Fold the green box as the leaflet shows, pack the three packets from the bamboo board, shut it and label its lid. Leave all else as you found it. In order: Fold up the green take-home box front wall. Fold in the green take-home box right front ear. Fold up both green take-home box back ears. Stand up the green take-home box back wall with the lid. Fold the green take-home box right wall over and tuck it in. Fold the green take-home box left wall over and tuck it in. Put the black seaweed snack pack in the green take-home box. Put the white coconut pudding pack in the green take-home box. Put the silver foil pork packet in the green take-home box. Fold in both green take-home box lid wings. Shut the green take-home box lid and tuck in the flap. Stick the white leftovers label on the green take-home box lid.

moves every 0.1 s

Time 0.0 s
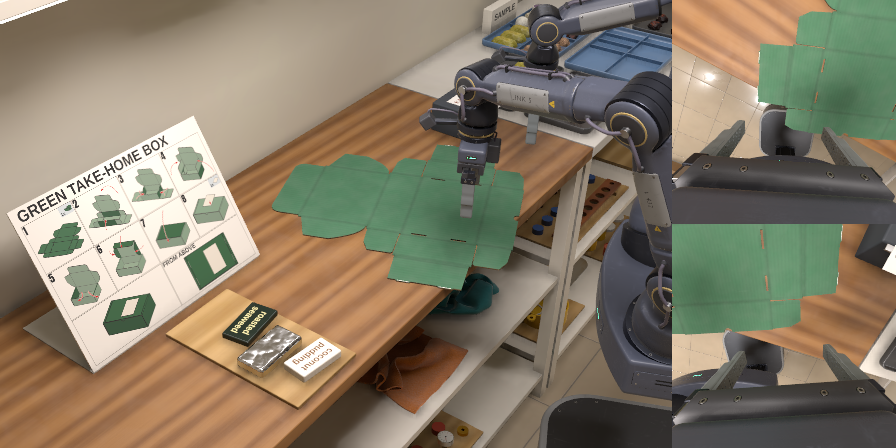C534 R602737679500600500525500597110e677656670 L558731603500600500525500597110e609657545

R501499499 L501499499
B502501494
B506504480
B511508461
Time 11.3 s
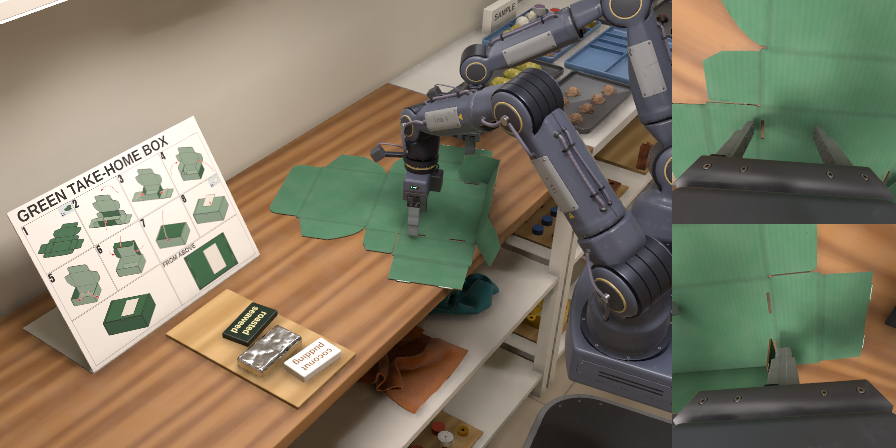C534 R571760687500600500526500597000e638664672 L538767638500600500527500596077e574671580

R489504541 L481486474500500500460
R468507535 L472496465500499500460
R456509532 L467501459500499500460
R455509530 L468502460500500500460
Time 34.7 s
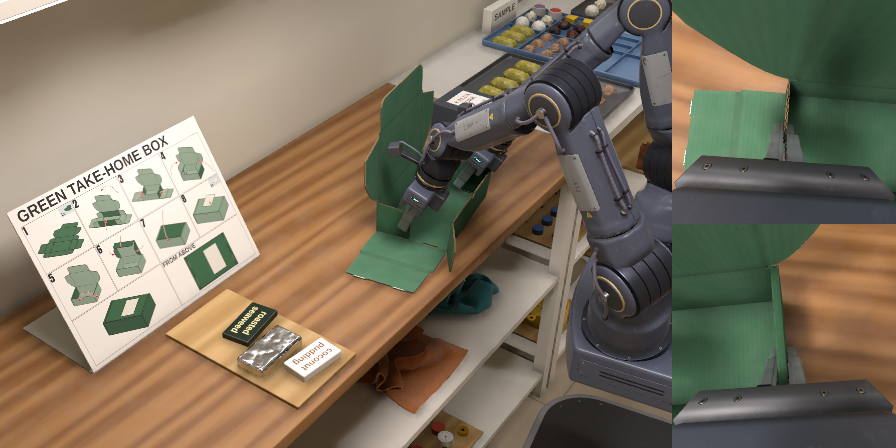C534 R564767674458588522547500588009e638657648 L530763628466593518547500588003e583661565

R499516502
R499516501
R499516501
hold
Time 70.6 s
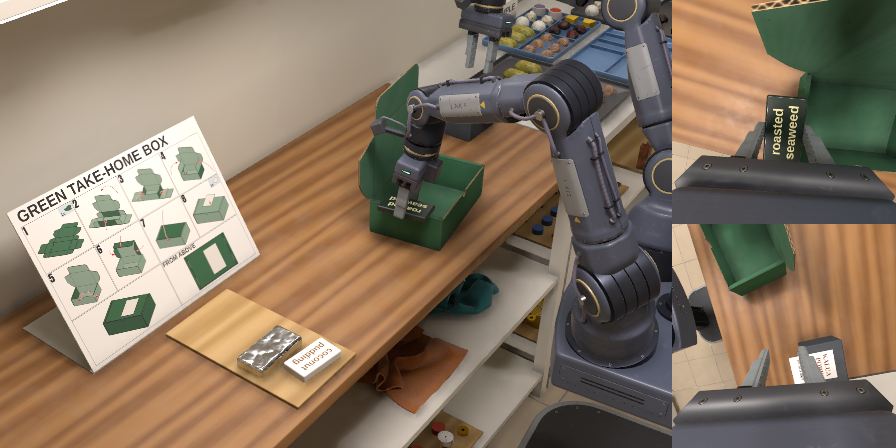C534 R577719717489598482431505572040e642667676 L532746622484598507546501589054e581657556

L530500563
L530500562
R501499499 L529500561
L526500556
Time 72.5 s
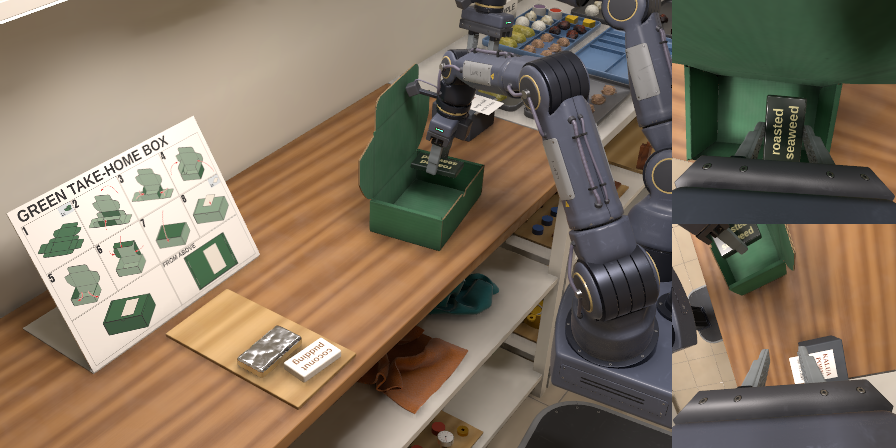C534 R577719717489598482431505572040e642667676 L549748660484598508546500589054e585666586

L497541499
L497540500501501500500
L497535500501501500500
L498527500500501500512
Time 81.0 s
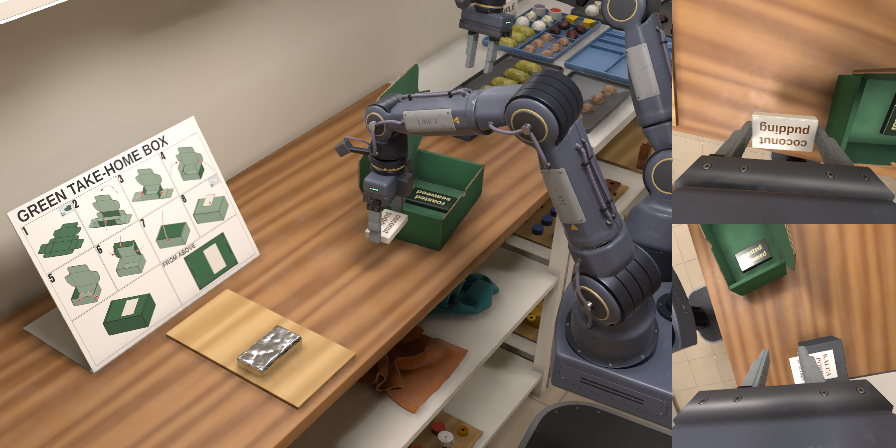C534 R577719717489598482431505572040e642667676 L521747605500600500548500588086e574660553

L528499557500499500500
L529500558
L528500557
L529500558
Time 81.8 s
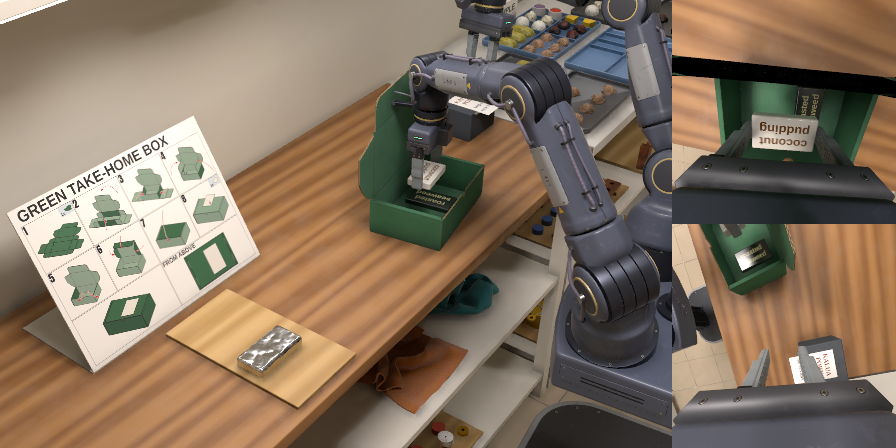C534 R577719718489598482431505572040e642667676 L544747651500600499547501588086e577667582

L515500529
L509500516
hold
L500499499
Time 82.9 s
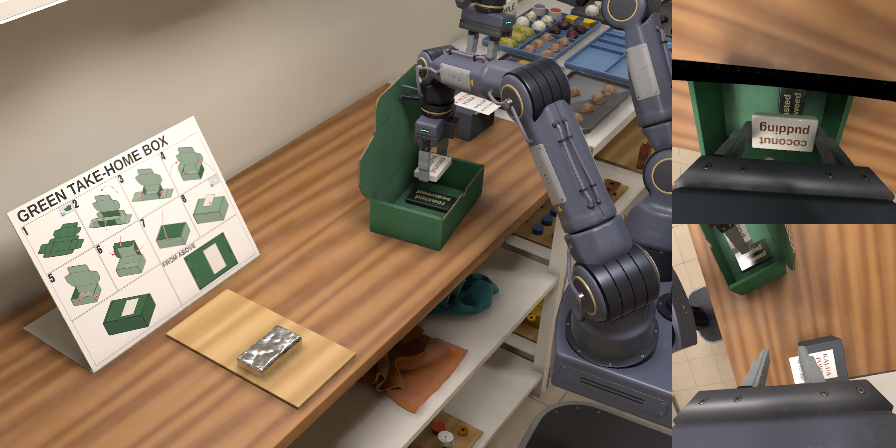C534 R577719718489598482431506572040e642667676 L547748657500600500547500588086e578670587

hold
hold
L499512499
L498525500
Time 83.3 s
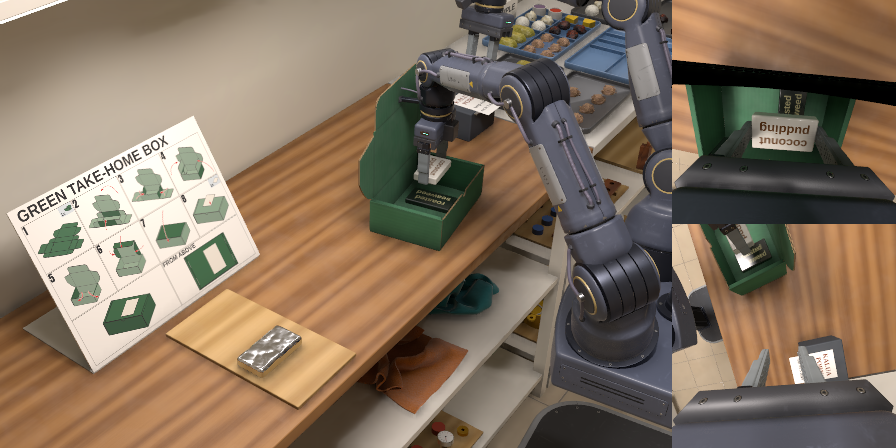C534 R577719717489598482431505572040e642667676 L547751657500600500547500588086e578670588

L498535500
L498535500
L499529499
L499523499501501500515
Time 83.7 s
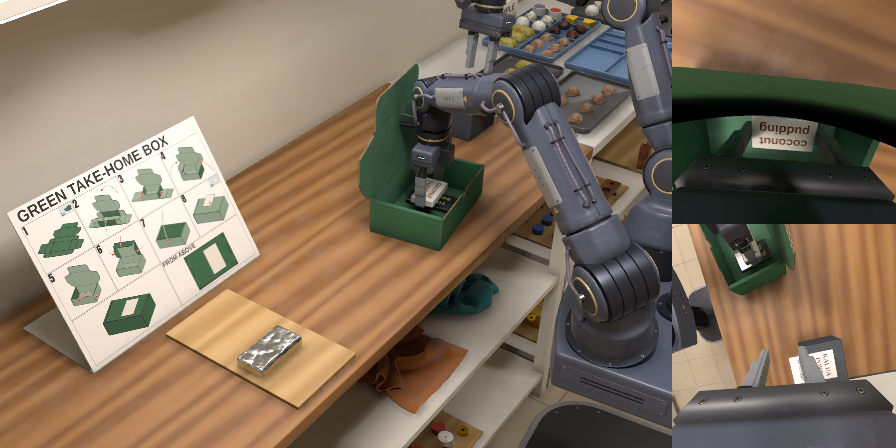C534 R577719718489598482431506572040e642667676 L546764658500600500547500588086e576674591

L499512499
L500504499500500500500
hold
hold
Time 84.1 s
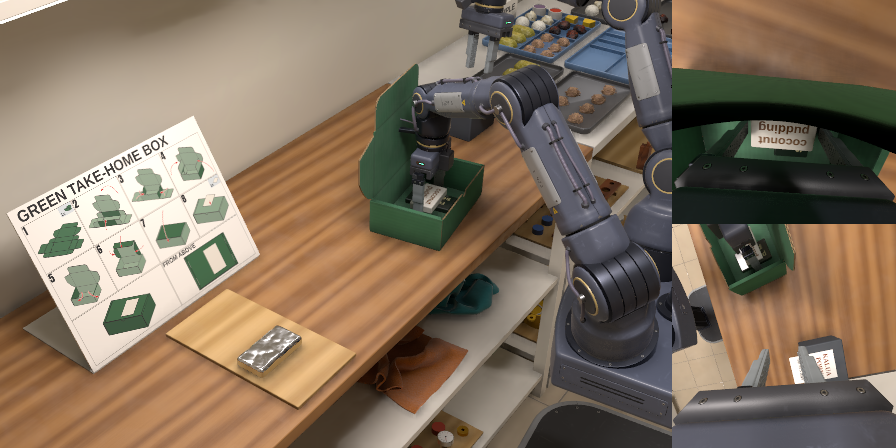C534 R577719717489598482431505572040e642667676 L546766658500600500548500588101e575675592

hold
L502481498
L502463495500500500497
L499452484
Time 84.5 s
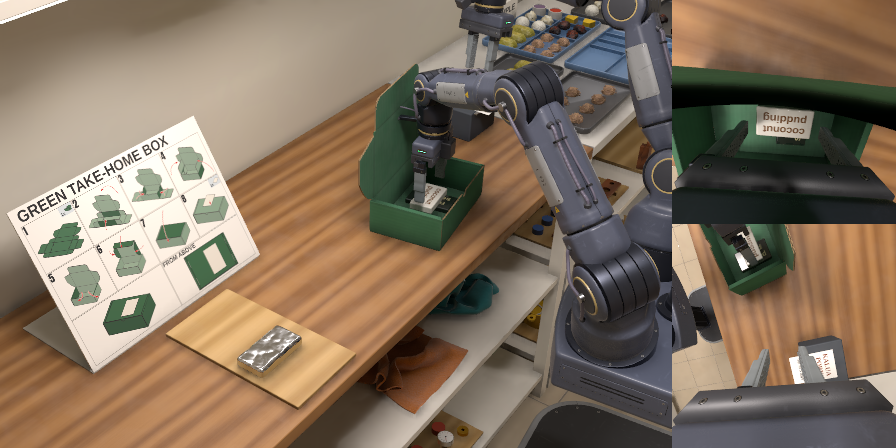C534 R577719717489598482431506572040e642667676 L546757657500600500548500588101e576672590

L492456470
L481470454e501479464
L473489443500500500497
L470498438
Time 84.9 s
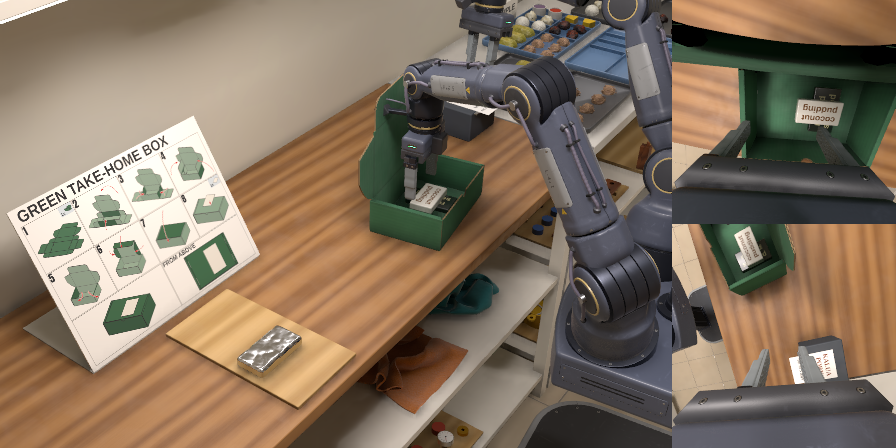C534 R577719717489598482431506572040e642667676 L538747638500600500548500588095e577664576

L469498436500500500497
L470498438
L469499437499500500497
L469499437
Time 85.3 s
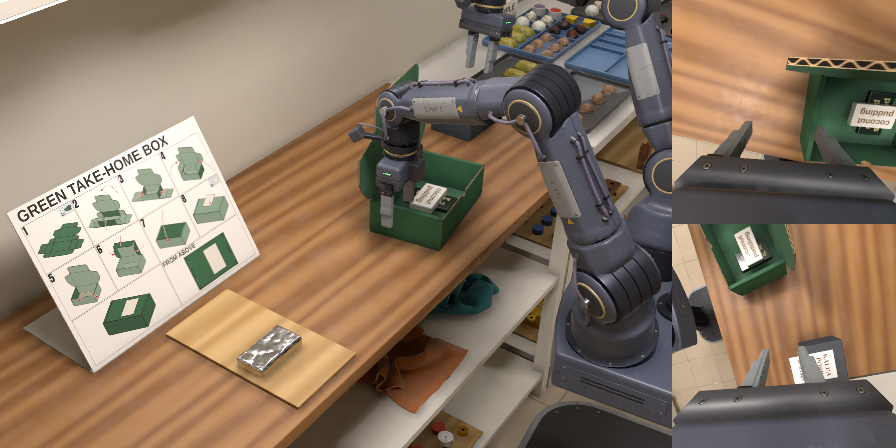C534 R577719717489598482431506572040e642667676 L525747612500600500548500588089e574660560

L469500439500497500497
L467502442500489500500
L464505447500480500497
L463507452499474500500
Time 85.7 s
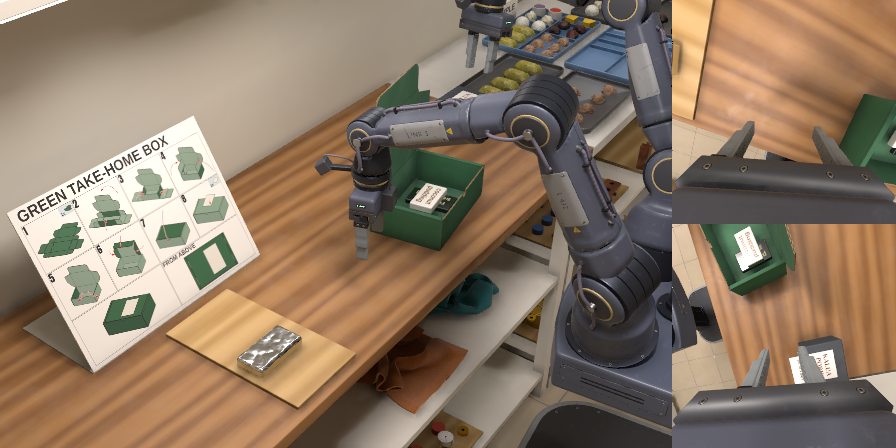C534 R577719717489598482431505572040e642667676 L510748589500600501530499595083e572660550

L464508455499471500497
L464508456500469500500
L464508455500468500497
L464509456500469500500
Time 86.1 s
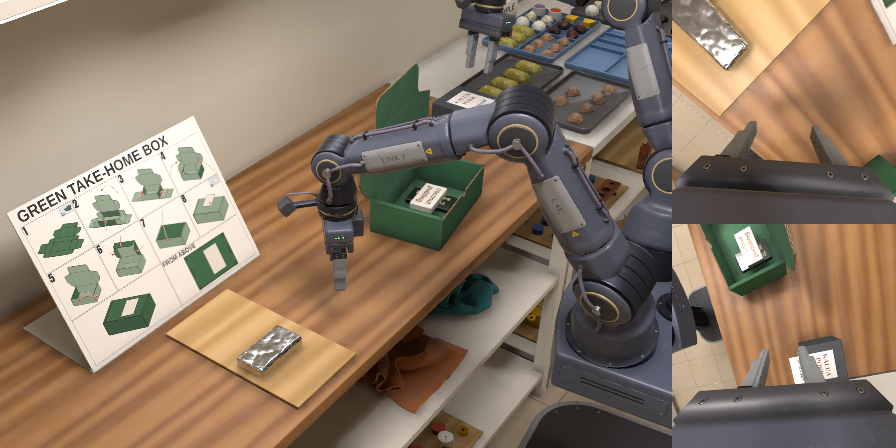C534 R577719717489598482431505572040e642667676 L495752571501600500486500599077e565664549

L463509456500469501497
L464509456500469501500
L464508457500469500500
L465508458500470500500
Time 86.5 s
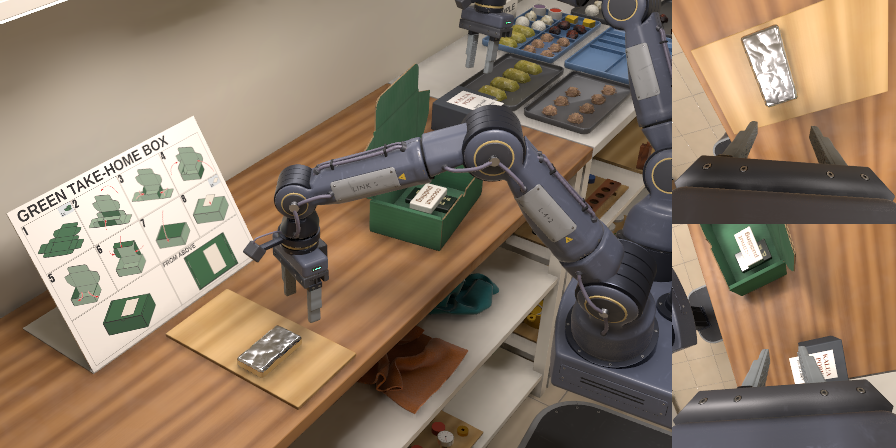C534 R577719717489598482431505572040e642667676 L481755556501600501450500586074e555672549

L466508459499471501500
L471507464499475501500
L477505471500480501500
L487503484500489500500
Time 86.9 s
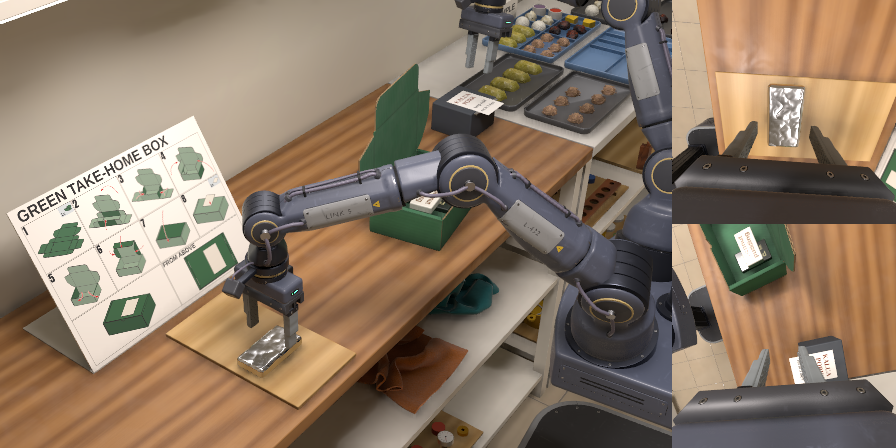C534 R577719717489598482431505572040e642667676 L468758541500600500421500561074e545683547

L496500494500496500500
hold
hold
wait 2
L501499501
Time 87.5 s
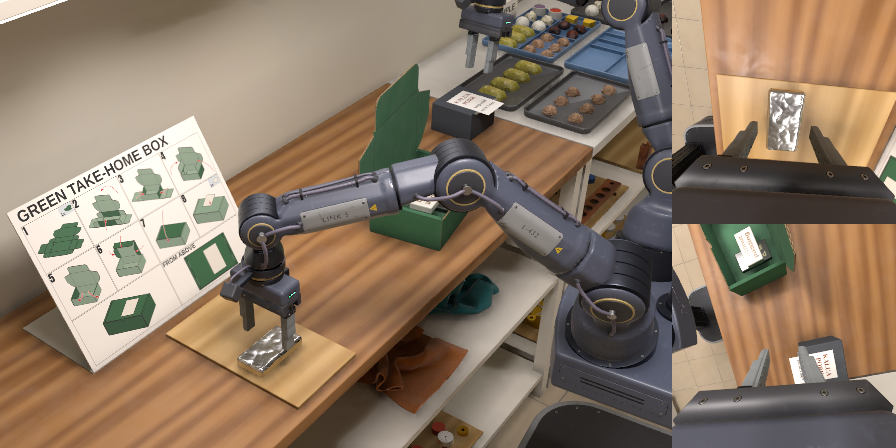C534 R577719717489598482431505572040e642667676 L467759540500600500420500560074e544684547

L502499502
hold
L501499500
hold
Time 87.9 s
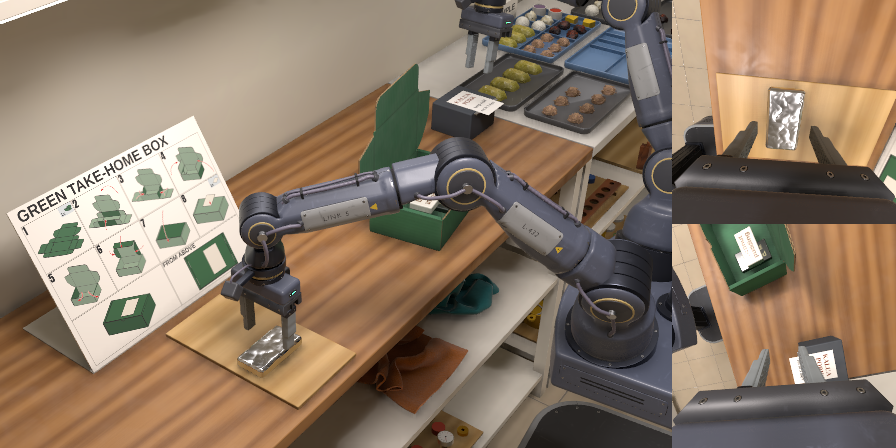C534 R577719717489598482431505572040e642667676 L467758541500600500420500560074e544684547

L501501500500500500497
L501510500
L501519500
L501523500
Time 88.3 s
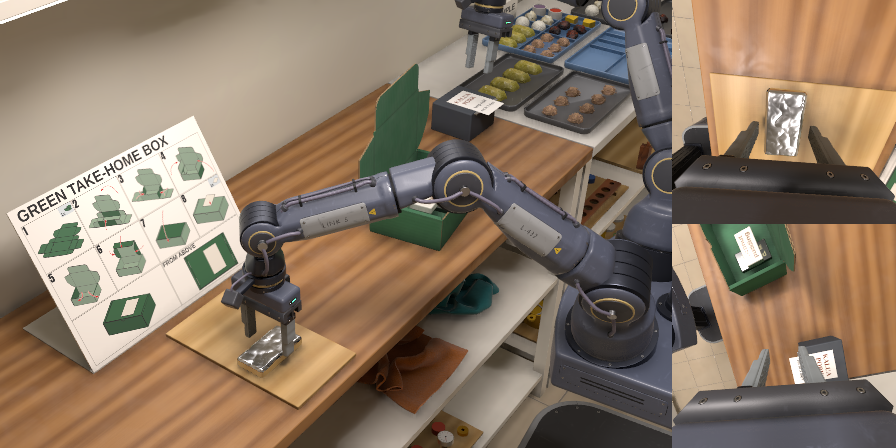C534 R577719717489598482431505572040e642667676 L467764541501600500420500560071e543685547

L501521501500501501497
L501512501
L501504500
hold
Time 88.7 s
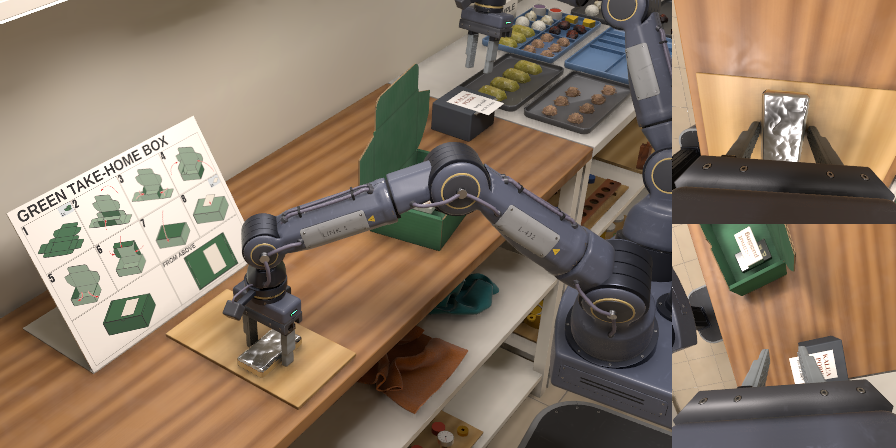C534 R577719717489598482431505572040e642667676 L467769541500600500421500561068e542686548

L501499500500500500497
hold
L501499500500500500497
hold
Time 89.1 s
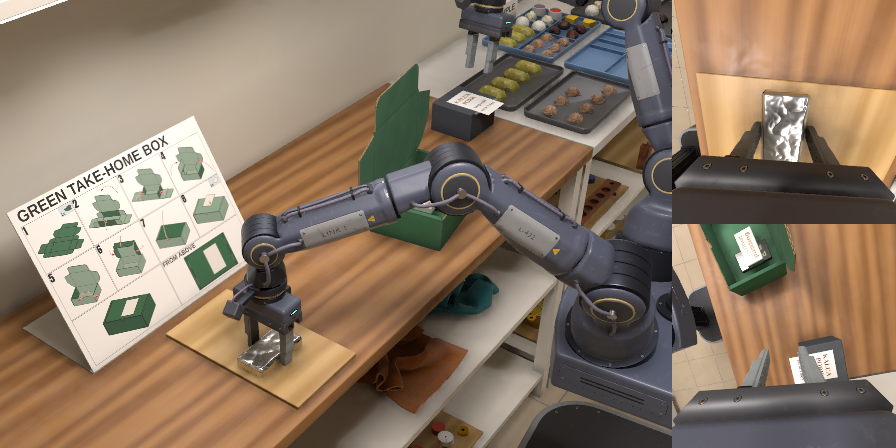C534 R577719717489598482431505572040e642667676 L467769541500600500421500561062e542686548

L501499499500500500497
hold
L501499500500500500497
hold
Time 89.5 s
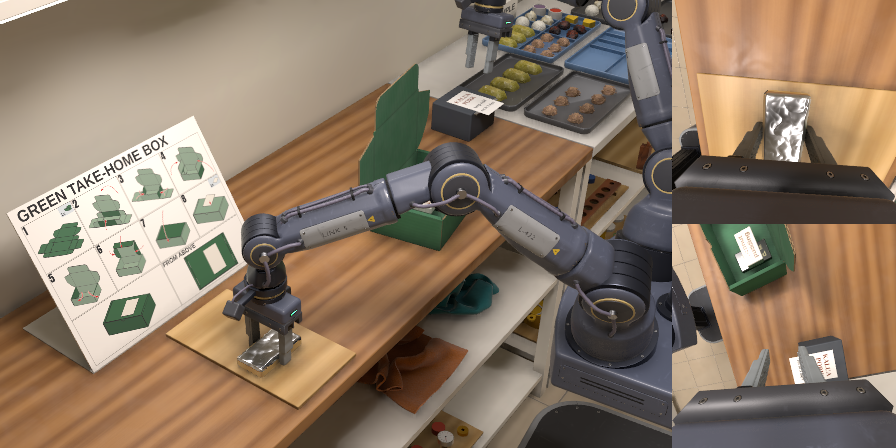C534 R577719717489598482431505572040e642667676 L467768541500600500421500561057e542686547

L501499500500500500497
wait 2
L502482501
L505467505500503500500
L516464518500513500500
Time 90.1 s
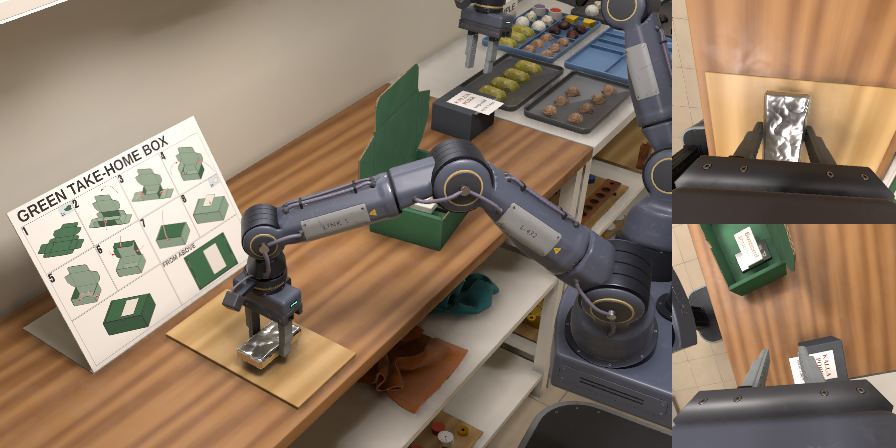C534 R577719717489598482431506572040e642667676 L467764541500600500421500561056e544684547

L528474531500523500500
L535482540500528500500
L537487542500530500500
L537491543500530500500
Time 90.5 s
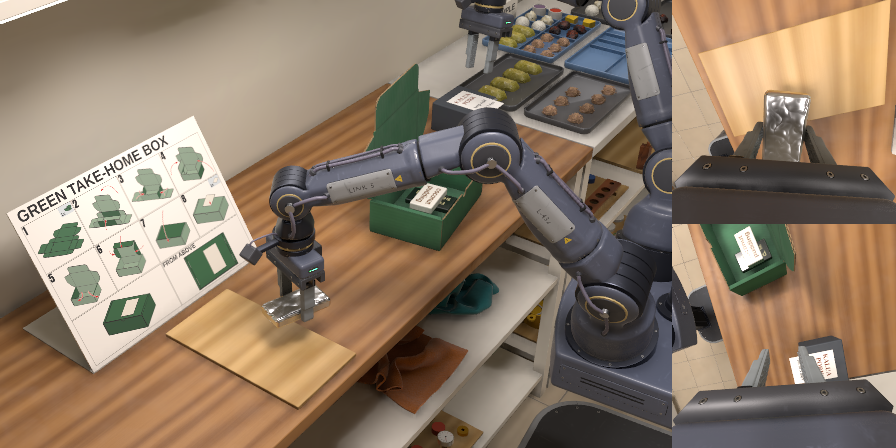C534 R577719717489598482431506572040e642667676 L481754556500600500449500586056e555672549

L537491541500530500500
L536491541500530500500
L537491542500530499500
L536491541500529499500
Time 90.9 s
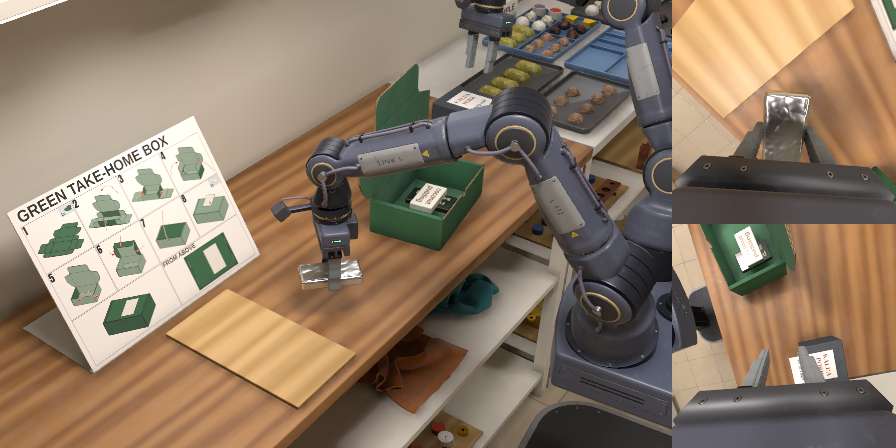C534 R577719717489598482431506572040e642667676 L495751573500600500489500599056e565664549

L537491542500530499500
L537491541501530500500
L537492542501529500500
L537493548500525500500
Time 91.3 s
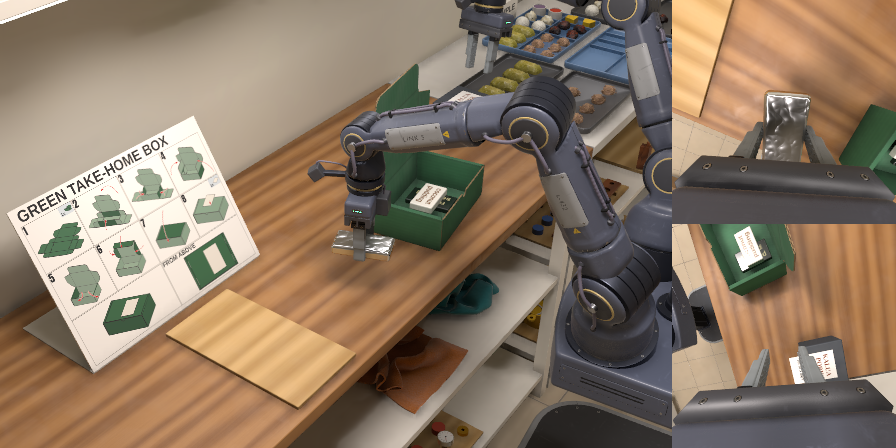C534 R577719717489598482431506572040e642667676 L511748591500600500532500595056e572660549

L535495552500518500500e508498520
L533497556500510500500
L531499558
L530500559
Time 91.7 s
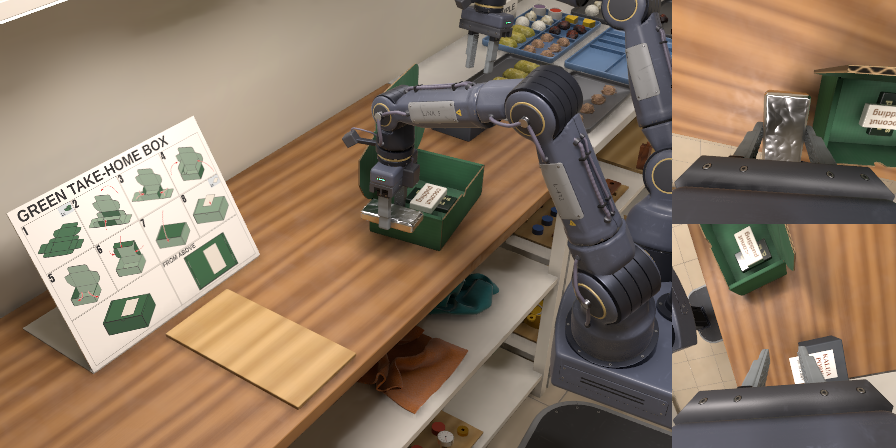C534 R577719717489598482431506572040e642667676 L523747610499600500548500588056e575660559

L530500559
L530500559
L530500558
L527500555
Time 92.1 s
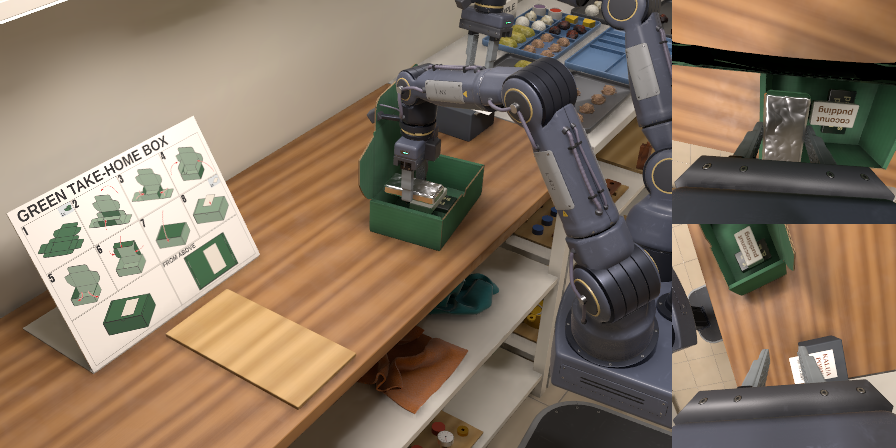C534 R577719717489598482431505572040e642667676 L537747637500600500548501588056e576664574

L526500552
L521500543
L516499531
L509499516
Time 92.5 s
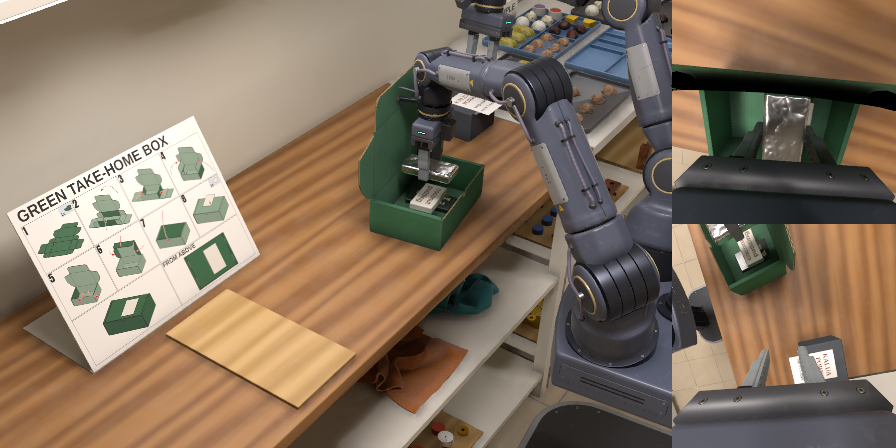C534 R577719718489598482431505572040e642667676 L546747656500600500548501588056e579669587

hold
L500499499
hold
hold
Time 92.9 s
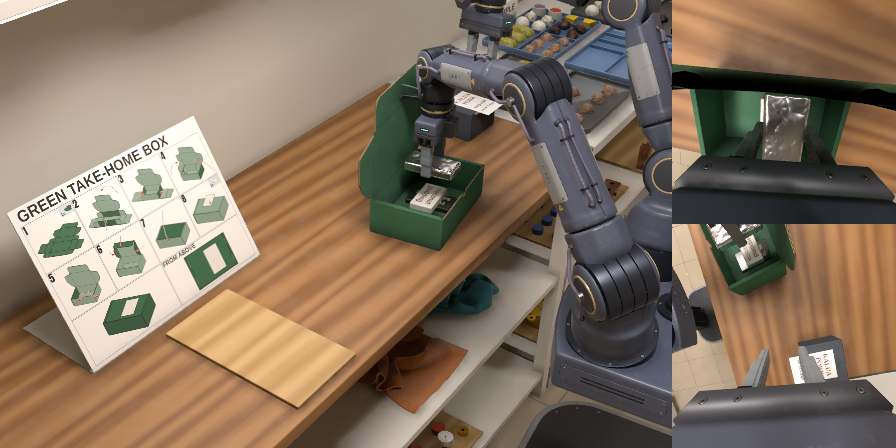C534 R577719717489598482431506572040e642667676 L547747658500600500548500588056e579670588

hold
hold
hold
L500499497
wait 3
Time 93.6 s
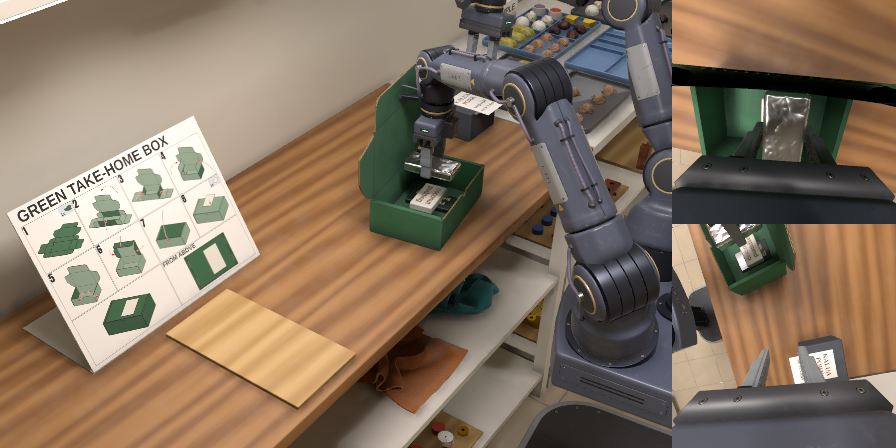C534 R577719717489598482431506572040e642667676 L547747657500600500548500588056e579670588

L500510499
L499521500
L499528500
L499527500
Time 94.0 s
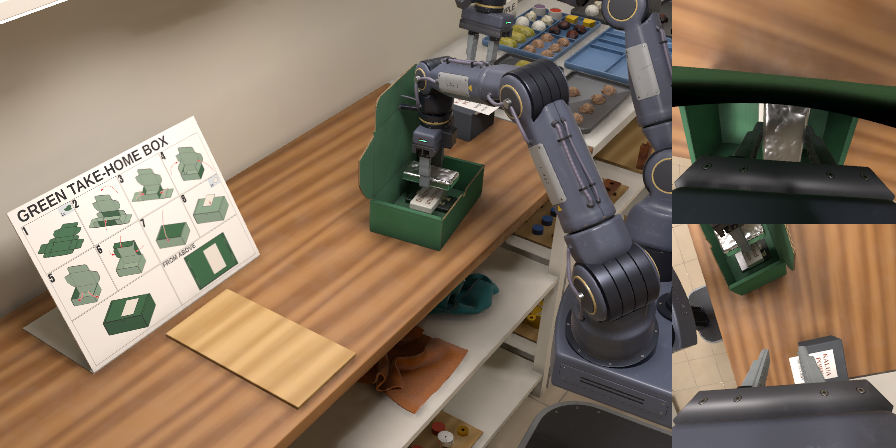C534 R577719718489598482431506572040e642667676 L546755657500600500548500588056e578671590

L499523499
L499517499500500500513
L499508499
hold
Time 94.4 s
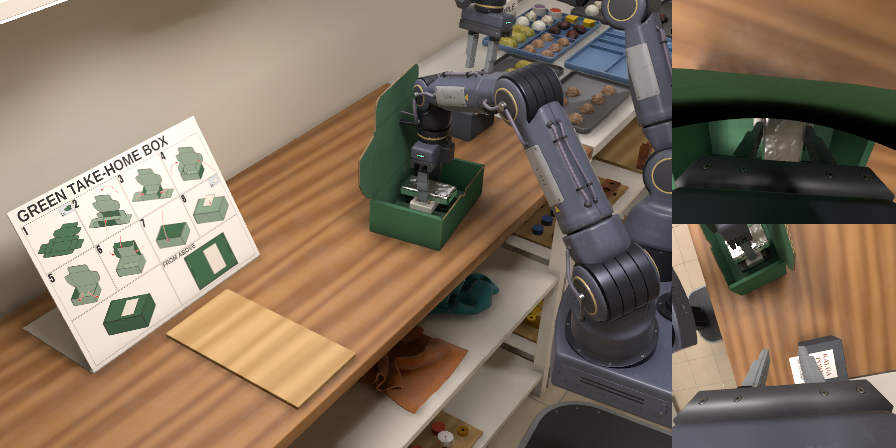C534 R577719718489598482431506572040e642667676 L546762658500600500548500588057e577674592

hold
L501499499
hold
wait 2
L502482498
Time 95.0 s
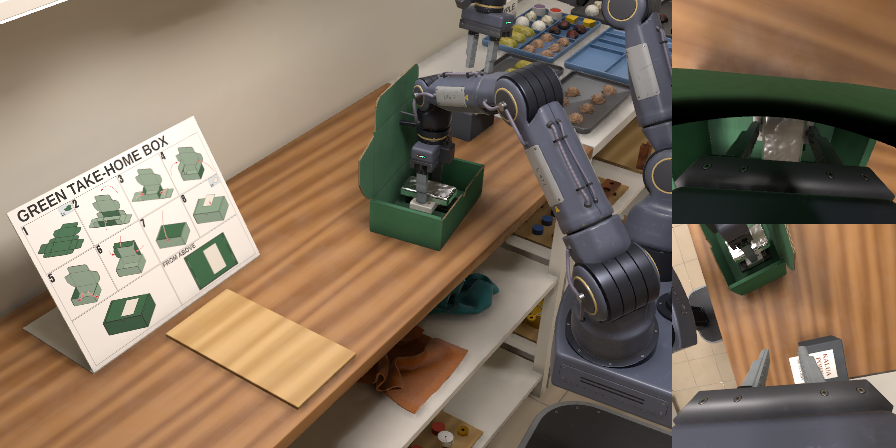C534 R577719718489598482431506572040e642667676 L546762658500600500548500588069e577674592

L503463495501502500497
L500450487502510500500
R500499498 L494449477502519500500
R494498494499498501500 L488455471503526501497
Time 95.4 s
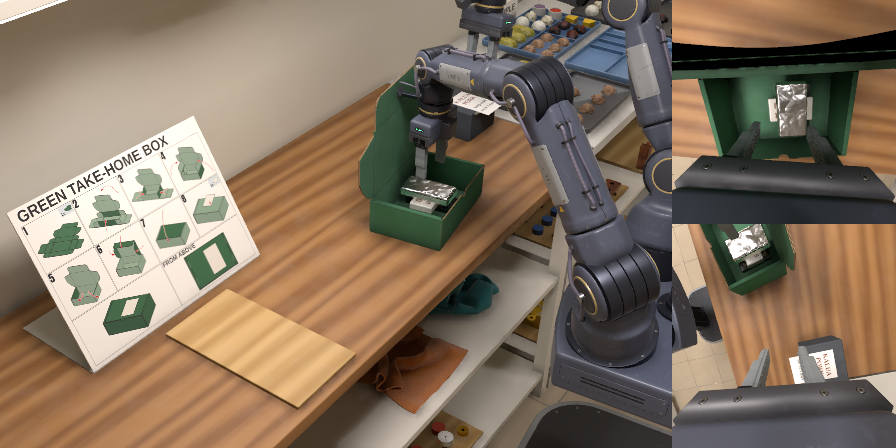C534 R577719717489598482431506572040e642667676 L546745653500600502559498581066e578667583

R487497490498496503500 L485463469503529501500
R481496487496494504500 L484468469503531501497
R478496485496493505500 L484468469503531501500
R475496482495492506500 L484468468503531501497
